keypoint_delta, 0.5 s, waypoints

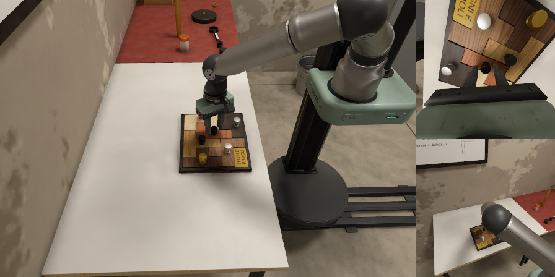R 26 671 713, 0 100 0, -85 0 -52, 36. Camera 719, 1 71 70, 100 -1 0

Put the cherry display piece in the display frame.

R500408500538501523462501477
